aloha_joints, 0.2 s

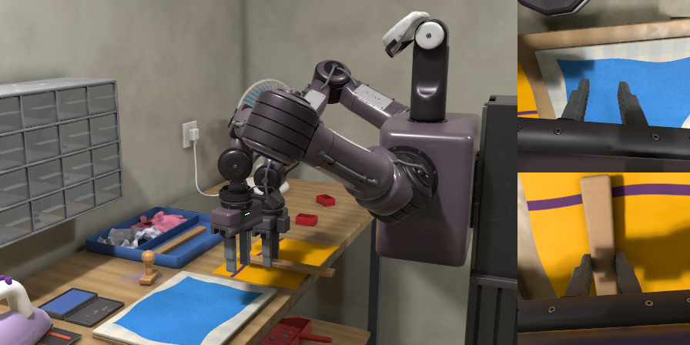R joints 119 12 -119 110 -59 20 9, 408 -17 848, 0 0 -100, -6 -100 0, 27. L joints 142 54 -128 128 -77 26 145, 380 231 939, -1 0 -100, 22 97 0, 34. Torso joints 622. Base. Camera -99 1254 1405, 38 -89 -24, -92 -39 -1
[2.471, 0.936, -2.231, 2.237, -1.351, 0.454, 2.525, 0.31, 2.083, 0.210, -2.086, 1.912, -1.033, 0.341, 0.153, 0.25, 0.622, 0.000, 0.000, 0.000]

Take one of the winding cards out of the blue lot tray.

[2.471, 0.936, -2.231, 2.237, -1.351, 0.454, 2.525, 0.31, 2.081, 0.209, -2.088, 1.904, -1.033, 0.343, 0.147, 0.22, 0.622, 0.000, 0.000, 0.000]
